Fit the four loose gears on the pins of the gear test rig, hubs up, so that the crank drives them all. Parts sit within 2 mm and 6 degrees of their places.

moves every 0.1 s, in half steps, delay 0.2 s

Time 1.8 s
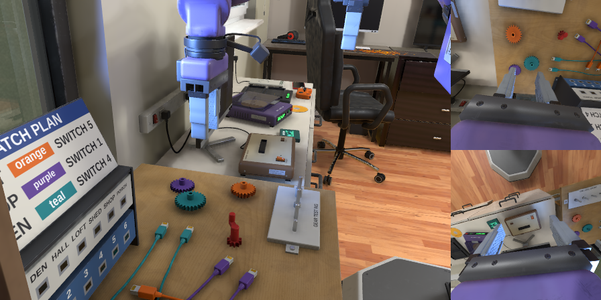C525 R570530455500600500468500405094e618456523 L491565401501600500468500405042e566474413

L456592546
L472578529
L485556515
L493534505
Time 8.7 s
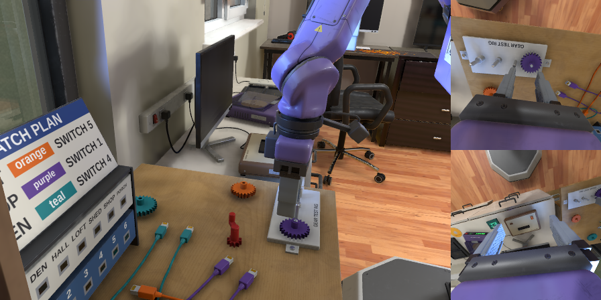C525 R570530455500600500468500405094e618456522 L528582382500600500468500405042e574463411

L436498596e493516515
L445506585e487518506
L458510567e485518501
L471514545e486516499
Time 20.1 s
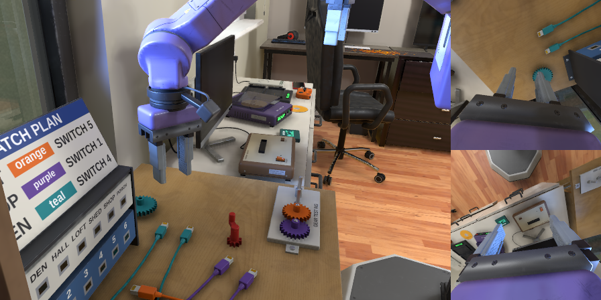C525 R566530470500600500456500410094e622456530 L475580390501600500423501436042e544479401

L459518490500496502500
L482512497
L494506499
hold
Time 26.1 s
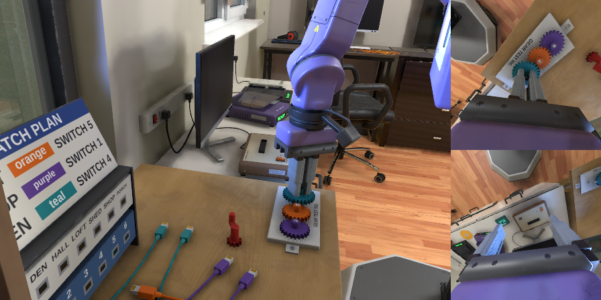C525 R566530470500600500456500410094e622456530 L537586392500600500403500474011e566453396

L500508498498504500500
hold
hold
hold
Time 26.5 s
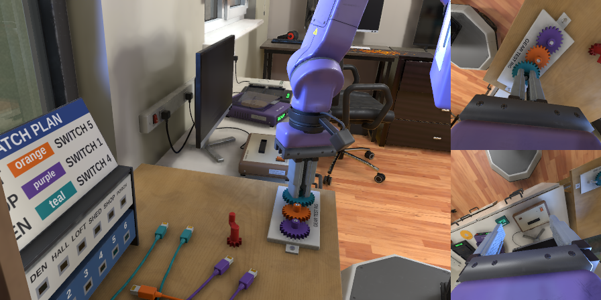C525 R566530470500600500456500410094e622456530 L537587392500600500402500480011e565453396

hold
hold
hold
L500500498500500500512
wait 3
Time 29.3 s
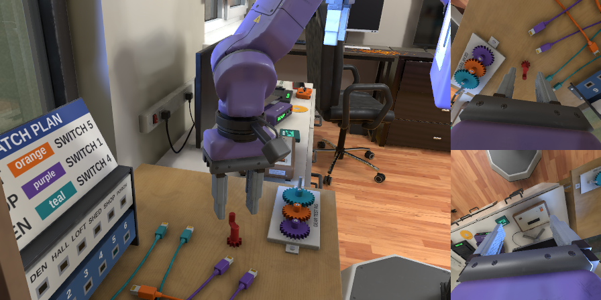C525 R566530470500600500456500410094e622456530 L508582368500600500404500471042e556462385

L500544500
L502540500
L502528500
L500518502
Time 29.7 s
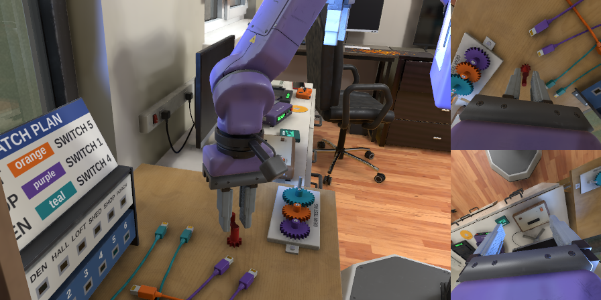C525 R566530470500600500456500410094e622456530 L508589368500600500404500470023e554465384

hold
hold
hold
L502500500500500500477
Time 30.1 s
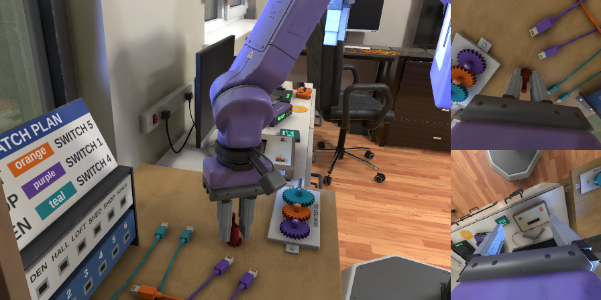C525 R566530470500600500456500410094e622456530 L508593368500600500404500471023e552468383

hold
hold
hold
hold
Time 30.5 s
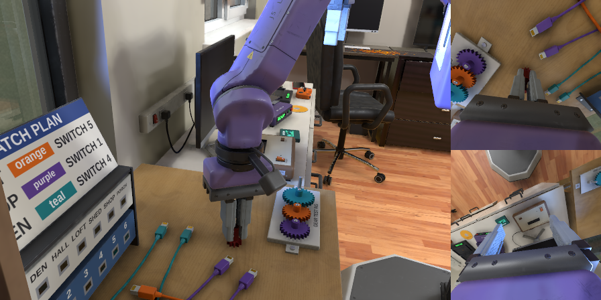C525 R566530470500600500456500410094e622456530 L508593368500600500404500471012e552468383

hold
L500488500500498500500
L504474503
L519458520500496500500
L541450543500496500500
L559448564498494500500
L573452575498494498500
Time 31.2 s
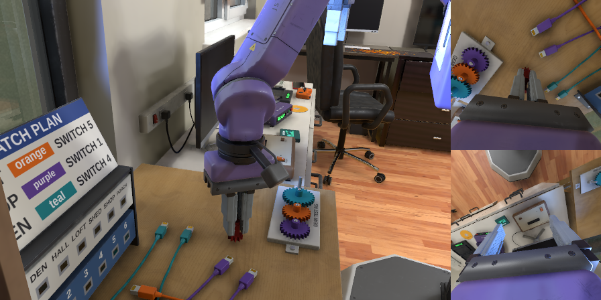C525 R566530469500600500456500410094e622456530 L509588369500600500405500469012e556462385

L578460582500494498500e559448563
L581466585500494498500e562452559
L581470585500494498500e564458557
L582474583500492498500e563462553
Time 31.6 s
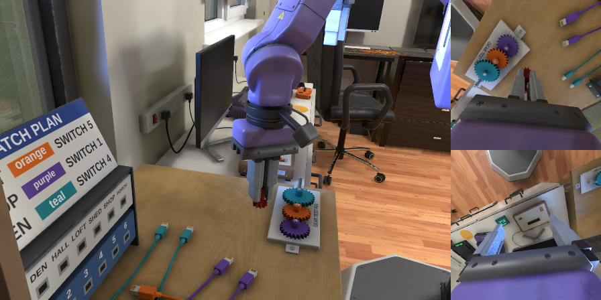C525 R566530470500600500456500410094e622456530 L522580383500600500406500466012e566453396

L575484576e554472545
L563494565502494500500e542482537
L542506545502496500500e520494522
L524512525502496498500
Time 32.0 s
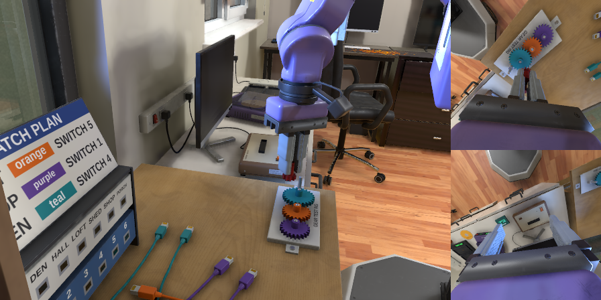C525 R567530470500600500456500410094e622456530 L535576397500600499408500462012e576447405

L510512510
hold
hold
hold
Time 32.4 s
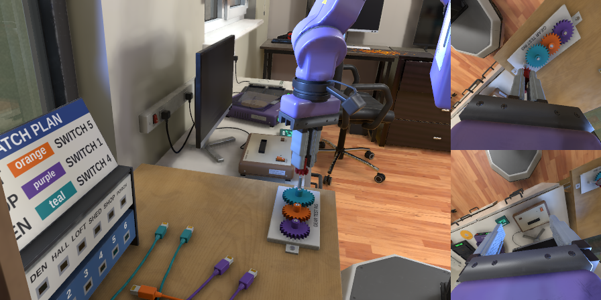C525 R566530470500600500456500410094e622456530 L540577401501600500408501460012e576447406

L500504502
L500508502
L500512500
L500512500
L500516500
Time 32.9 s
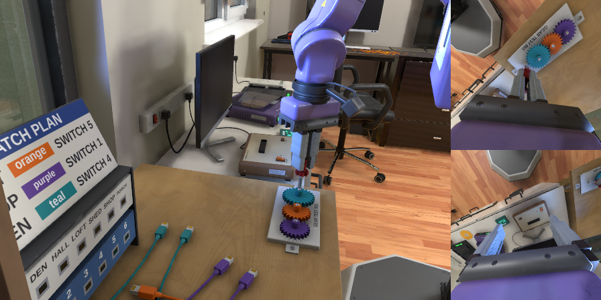C525 R566530470500600500456500410094e622456530 L540579401501600500408501460012e575448406

L500518500
L500522500
L500522500500498500500
L500518500498490500500
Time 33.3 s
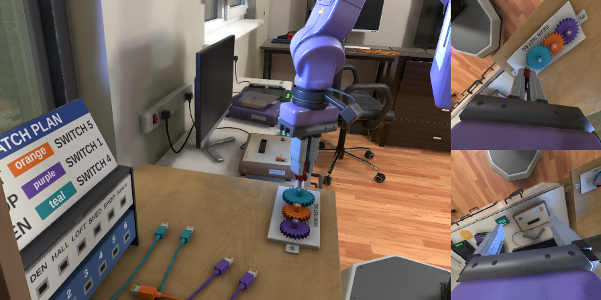C525 R566530470500600500456500410094e622456530 L540581401501600500408501460012e572450405

L502512500500480500500
L500506500500470500500
L500504500500466500500
L500504500500464500500
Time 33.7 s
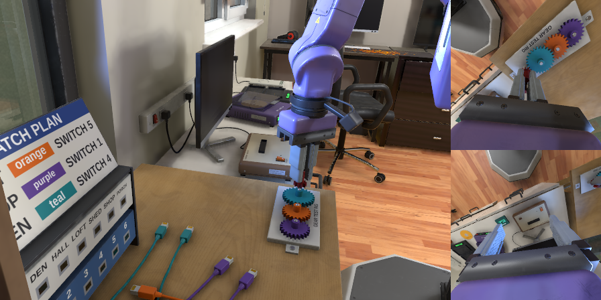C525 R566530470500600500456500410094e622456530 L540584401501600500412501453012e570451406

L500504500500466500500
L500506500500478500500
L502508500
hold
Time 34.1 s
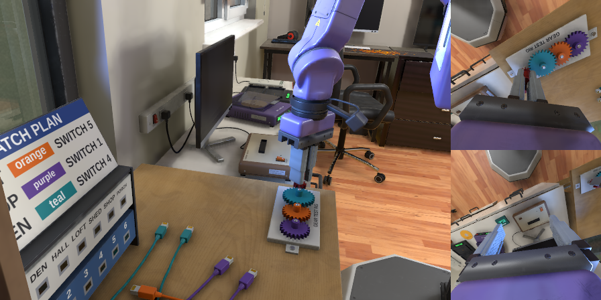C525 R566530470500600500456500410094e622456530 L540585401501600500424501435012e569452407

hold
L502502500500500500500
hold
hold
L500502500500500500511
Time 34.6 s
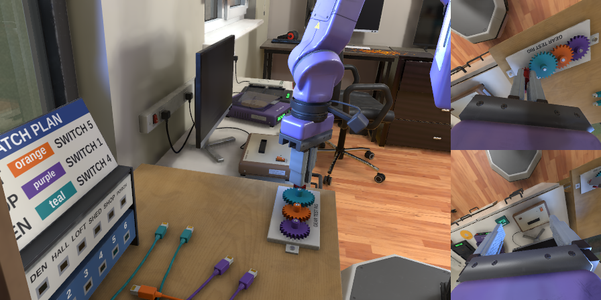C525 R566530470500600500456500410094e622456530 L540586401500600500425500434012e568452407

hold
L500498500
L500482500
L500462498500500500540
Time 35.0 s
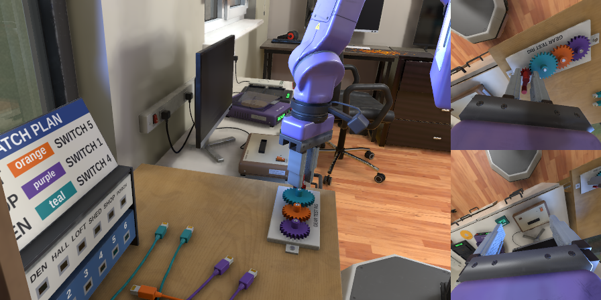C525 R566530470500600500456500410094e622456530 L540586401500600500425500434023e568452407

L498428489500500500540
L494402476500500500540
L492394460e593460506
L490406447
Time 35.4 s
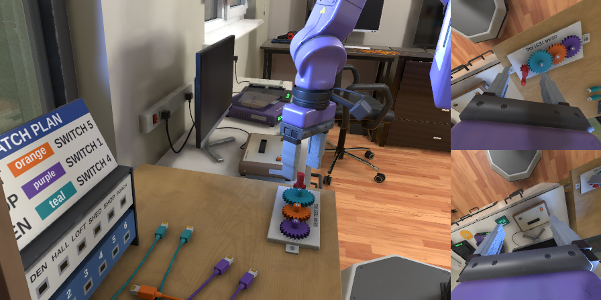C525 R566530470500600500456500410094e622456530 L539576400500600500425500434092e578447408

L489436451
L491464464
L494486478
hold
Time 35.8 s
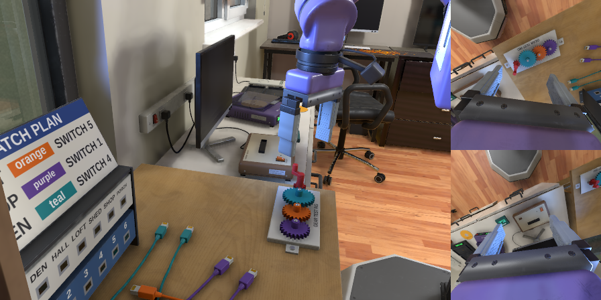C525 R567530469500600500456500410094e622456530 L538563392500600501425500434093e589443407

hold
hold
hold
hold
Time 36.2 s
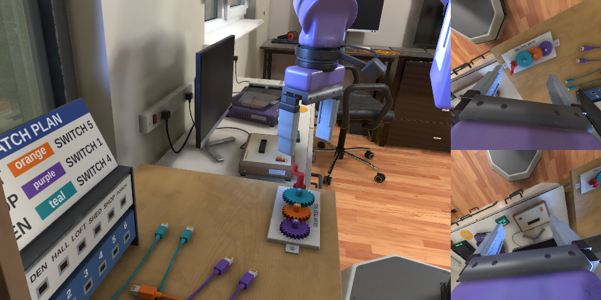C525 R566530470500600500456500410094e622456530 L537562390500600500425500434093e589442406

hold
hold
hold
hold
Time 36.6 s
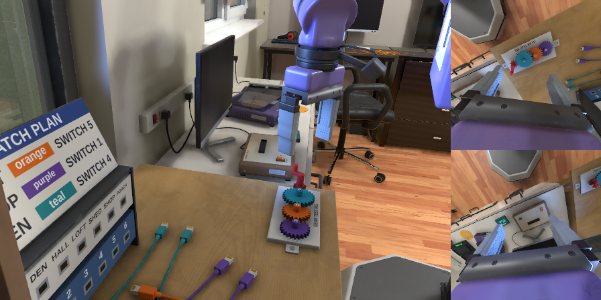C525 R566530470500600500456500410094e622456530 L537562390500600500425500434093e588443407

hold
hold
hold
hold
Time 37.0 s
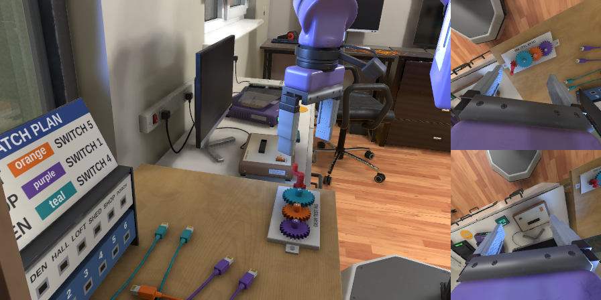C525 R566530470500600500456500410094e622456530 L537562390500600500425500434093e588443407

done
